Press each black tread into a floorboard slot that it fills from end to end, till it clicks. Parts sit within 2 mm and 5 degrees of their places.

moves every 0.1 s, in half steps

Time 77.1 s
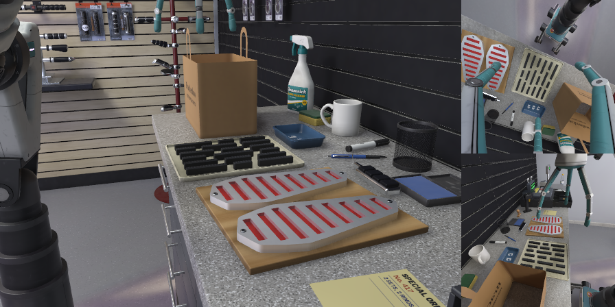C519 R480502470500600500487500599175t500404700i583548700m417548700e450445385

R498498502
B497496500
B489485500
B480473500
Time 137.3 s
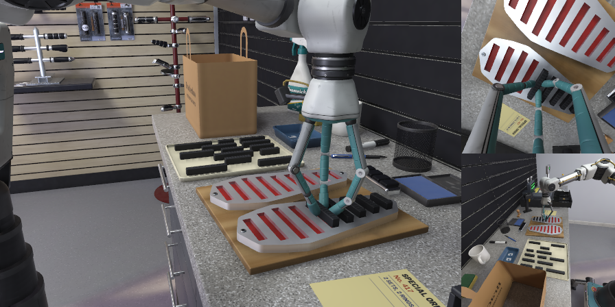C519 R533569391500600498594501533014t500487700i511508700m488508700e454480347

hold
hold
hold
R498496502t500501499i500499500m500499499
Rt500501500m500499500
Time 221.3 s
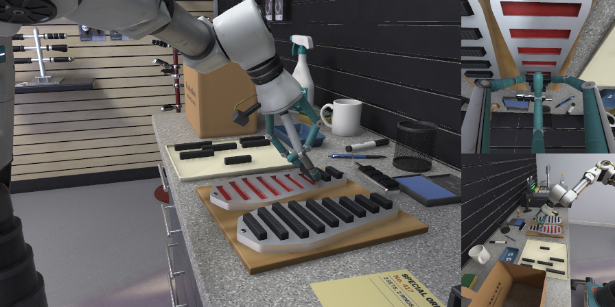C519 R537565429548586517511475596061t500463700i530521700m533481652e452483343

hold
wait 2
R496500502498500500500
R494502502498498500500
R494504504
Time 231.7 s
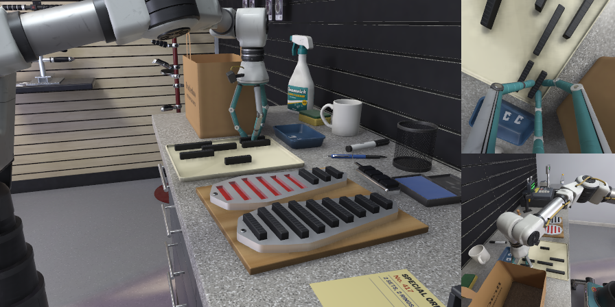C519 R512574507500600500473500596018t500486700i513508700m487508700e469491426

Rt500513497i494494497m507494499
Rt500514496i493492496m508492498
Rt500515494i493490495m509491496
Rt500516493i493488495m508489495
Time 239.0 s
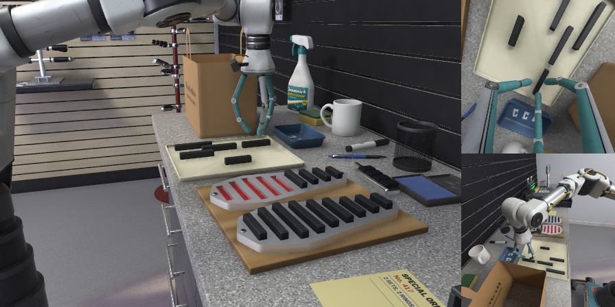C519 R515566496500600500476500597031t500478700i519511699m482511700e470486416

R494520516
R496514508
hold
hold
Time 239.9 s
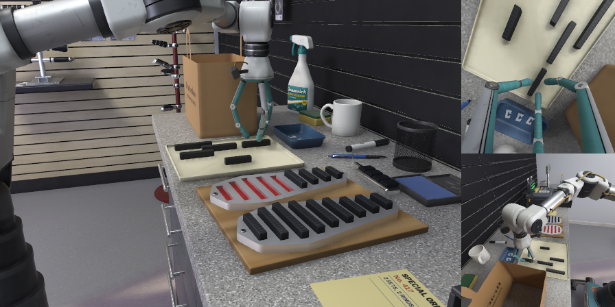C519 R514571498500600500473500596031t500478700i519511699m482511700e470488417

R498524502
R496518502
R496510500
hold
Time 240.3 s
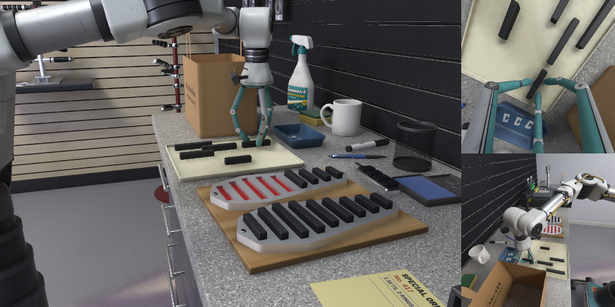C519 R514574498500600500473500596031t500478700i519511699m482511700e471490417

hold
hold
R498498502t500511500i493496500m507496500
hold
hold
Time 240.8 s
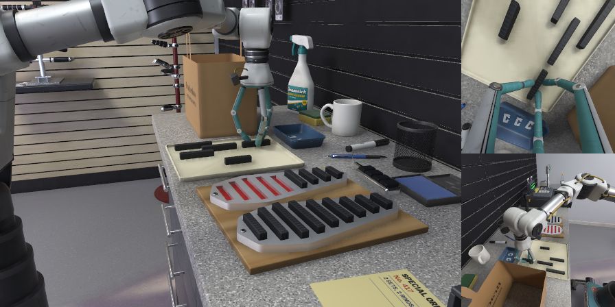C519 R514574498500600500473500596019t500485700i514509700m486509700e471490417

Rt500506499i496497500m504497499
Rt500509498i494495499m505495498
Rt500512497i493494499m506493497
Rt500514496i492492498m507491496
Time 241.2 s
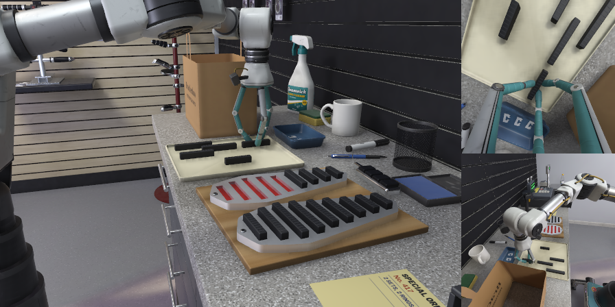C519 R514574498500600500473500596016t500487700i512508700m487509700e471490417

Rt500515495i492491497m508490496
Rt500516494i492489496m509488495
hold
hold
R498480502
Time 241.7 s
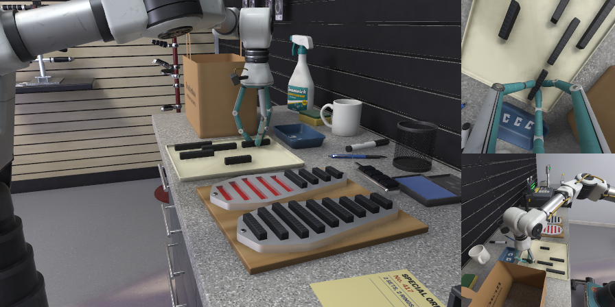C519 R514574498500600500473500596014t500488700i511508700m488508700e471490417

R498462500
R498444490500506500500
R498440474500516500500e494464480
R501448448500532500500
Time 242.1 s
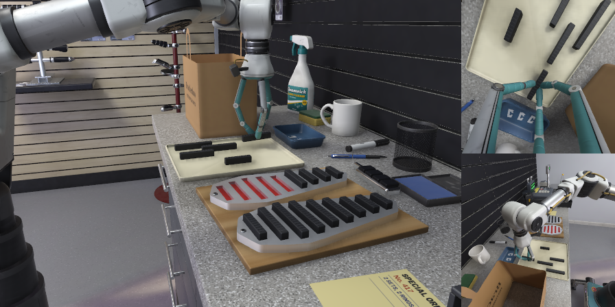C519 R514567497500600500475499597009t500487700i506507699m494507698e470487416

R503460420498548500500
R508476396498562500500
R508486382500570500500t500501500i509499500m491499502e498472398
R508494376500576500500i514498501m486498504e492472394
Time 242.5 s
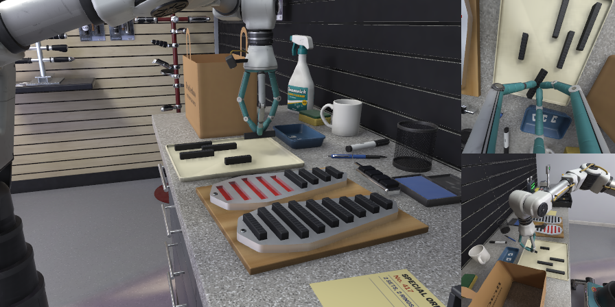C519 R515563485500600500499500600008t500489699i506507699m493507698e470482403

R508496374500578500500i518498500m482498504
R506498372500578502500t500503500i514497500m487497503
R508498372500578502500t500504500i503497500m498496500
R508498372498576502500t500506499i490496499m511496496e478486404
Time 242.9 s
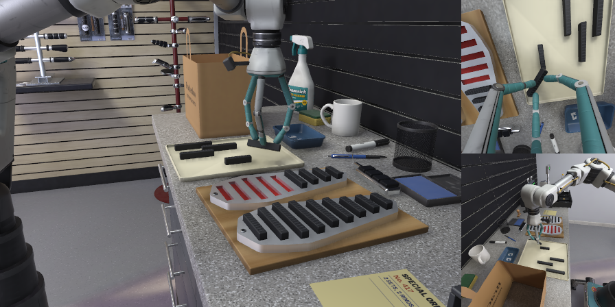C519 R517563466500600501539499592029t500488700i524507700m476507703e468478385

R508498372498578500500e474484408
R506498374498578500500e470486409
R506498374498576500500t500501499i496496499m504496498e468492409
R506498382500572500500t500502497i500496499m500496499e469494419
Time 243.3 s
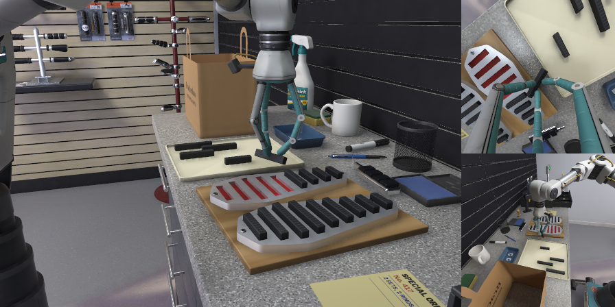C519 R519562446500600500573500568018t500488701i516507700m485507700e463475371

R506498394500564500500t500504497i502496500m498496500
R503502416498552500500t500506496i503497500m497497500
R503506436498540500500t500508497i504498500m496497500
R503514458498526500500t500508499m497497500
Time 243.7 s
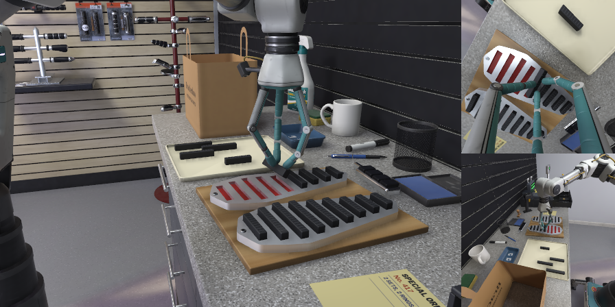C519 R520563428500600500593500537020t500489698i518507700m483507700e459475361

R500520476500516500500
R498518488
R498514496500504500500
hold
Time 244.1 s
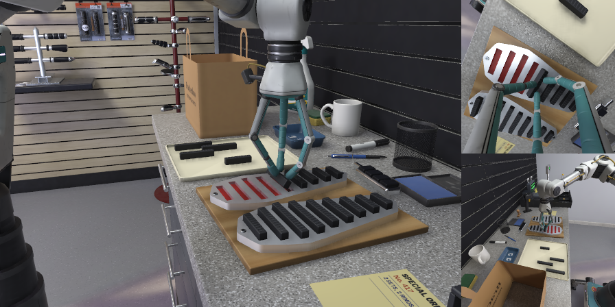C519 R520566425500600500595500531022t500490699i520508701m481508701e458476358

hold
hold
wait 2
R496496500502498492500
R496496498506496484500
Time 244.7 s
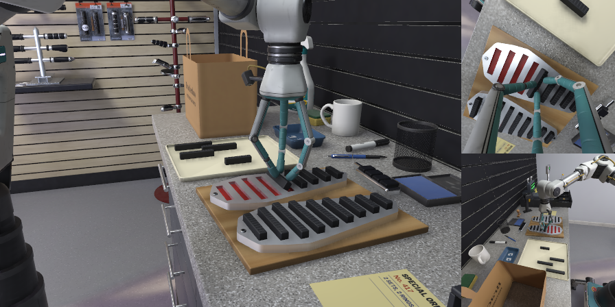C519 R520567425500600500595500531022t500490699i520508701m481508701e458476358

R492496494509496470500e465498441
R490496494513496462500e455500427
R488496494515498456500e447506417
R486498496517498454500e447516417
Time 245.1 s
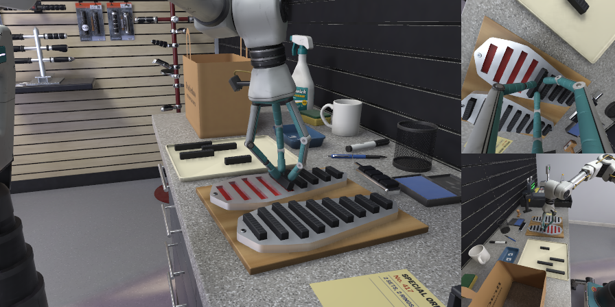C519 R521566424518598506593481532022t500490699i520508701m481508701e452476348

R484500496517500452500e447534413
R482502498519500452500e451556415
R482502500517500456500e457574417
R482502500515498460500
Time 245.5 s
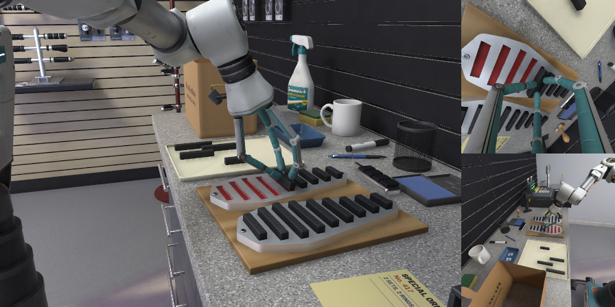C519 R521566423542590514585456529022t500490699i520508701m481508701e445482336

R486500502513498468500
R490500502508498476500
R494498502506500484500
R496498502
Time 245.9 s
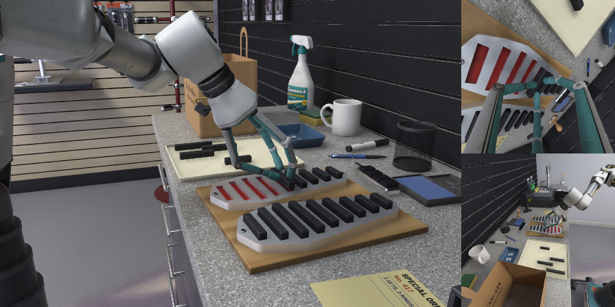C519 R520566423554582519577443527022t500490699i520508701m481508701e441490329

hold
hold
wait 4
R498500502
R496502502
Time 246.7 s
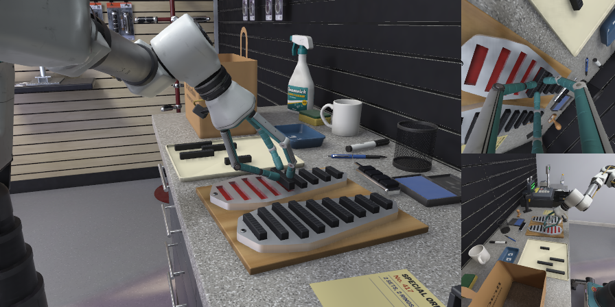C519 R520566423556581520576441526022t500490699i520508701m481508701e441491328

R496504502
R496506502
R498506502
hold
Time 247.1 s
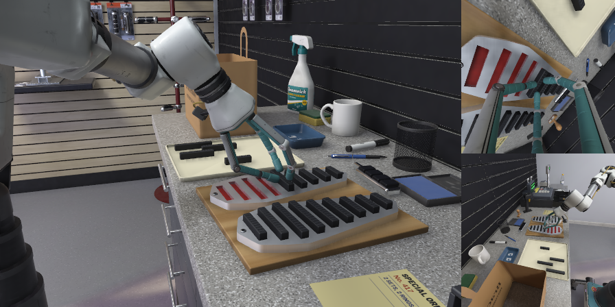C519 R520568423556581520576441526022t500490699i520508701m481508701e441491328

hold
hold
hold
Rt500498501i513507500m487507500
Rt500497501i515509499m485509499
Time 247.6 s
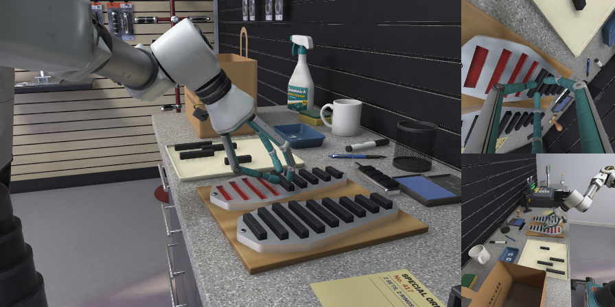C519 R520568423556581520576441526022t500490699i520508701m481508701e441492328

Rt500497502i515509499m485509499
Rt500498501i503503500m497503500
Rt500501500i496498501m504498501
Rt500502499i493496501m507496501
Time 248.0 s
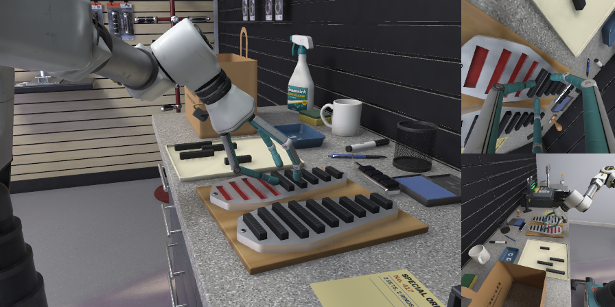C519 R520568423556581520576441526045t500487701i533516700m468516701e441492328

Rt500503498
Rt500502499i497498500m503498500
Rt500502499
hold
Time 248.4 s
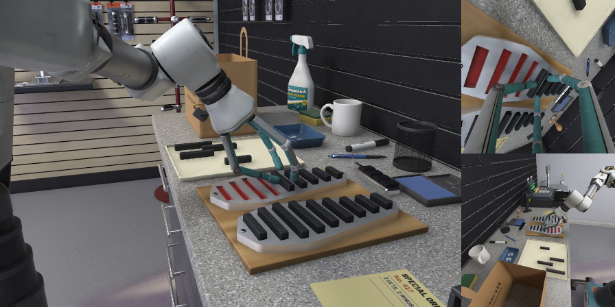C519 R520568423556581520576441526035t500489699i528513701m473513701e441492328

Rt500501500
Rt500500501
Rt500499501
Rt500499501
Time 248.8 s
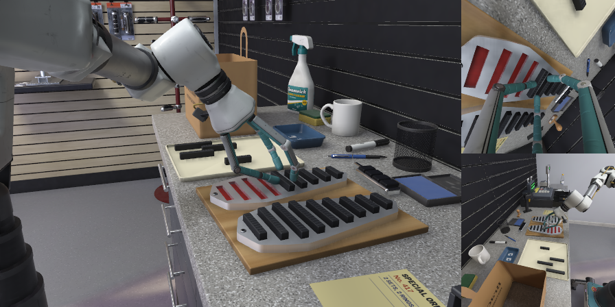C519 R520568423556581520576441526035t500489700i528513701m473513701e441492328

Rt500490500i490497499m509497499
R498490502t500487499i491498498m508498498
R498480502i493498499
R494476510496494502500t500492500
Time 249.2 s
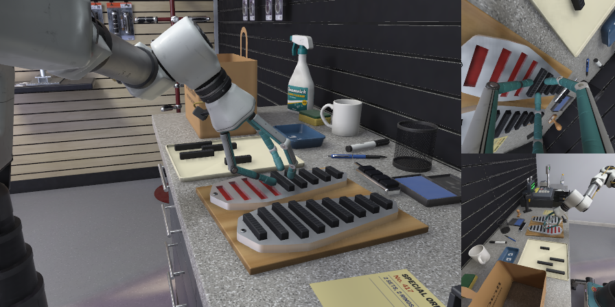C519 R520567423556581520576441526031t500479699i519511699m481511699e441491328

R490476524494486504500t500496500i499500500
R479480548488470506500t500501500
R471486574482456510500t500503500e529454547
R462490595476442512500e541442567
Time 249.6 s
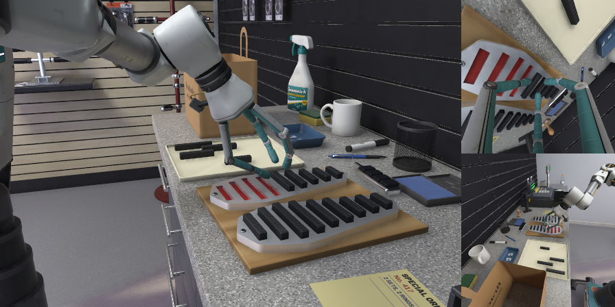C519 R517564429551583522574445539032t500477699i519511699m481511699e443487332

R456492611472434514500e549434583
R454492617470430515500
R452494621470428515500
R452494623470426517500
